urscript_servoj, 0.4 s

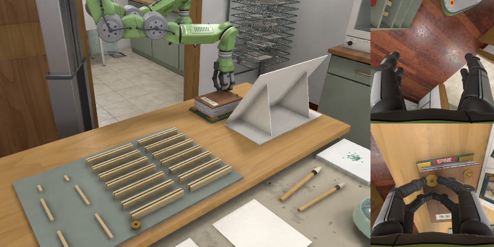R joints -10 17 61 11 34 -108 107, 600 -102 81, 0 0 -100, 47 -88 0, 17, tips 17 -17 146, 18 16 145, -18 5 141, -18 -5 141. L joints 24 -25 88 50 60 -148 17, 438 355 168, 0 -1 -100, -94 33 0, 126, tips 19 74 147, 18 -74 147, -18 -74 147, -18 74 147. Torso joints 799. Base. Camera 352 -1447 651, 5 87 -49, 100 -5 2
servoj([-0.1813, 0.2926, 1.0723, 0.1882, 0.5995, -1.8781, 1.8667]) # right
rq_move(220) # right
set_thumb([0.017, -0.017, 0.146]) # right
set_index([0.018, 0.016, 0.145]) # right
set_middle([-0.018, 0.005, 0.141]) # right
set_ring([-0.018, -0.005, 0.141]) # right
servoj([0.4171, -0.4442, 1.5304, 0.8793, 1.0556, -2.5837, 0.2943]) # left
rq_move(0) # left
set_thumb([0.019, 0.074, 0.147]) # left
set_index([0.018, -0.074, 0.147]) # left
set_middle([-0.018, -0.074, 0.147]) # left
set_ring([-0.018, 0.074, 0.147]) # left
set_torso([0.799])
set_base([0.000, 0.000, 0.0000])

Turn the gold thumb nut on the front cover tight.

servoj([-0.1871, 0.2890, 1.1062, 0.1426, 0.5962, -1.8565, 2.1170]) # right
rq_move(250) # right
set_thumb([0.019, 0.013, 0.130]) # right
set_index([0.015, -0.024, 0.119]) # right
set_middle([-0.018, -0.022, 0.123]) # right
set_ring([-0.018, 0.022, 0.123]) # right
servoj([0.4176, -0.4461, 1.5315, 0.8806, 1.0560, -2.5839, 0.2941]) # left
set_middle([-0.018, -0.073, 0.147]) # left
set_ring([-0.018, 0.074, 0.146]) # left
set_base([0.000, 0.000, 0.0002])
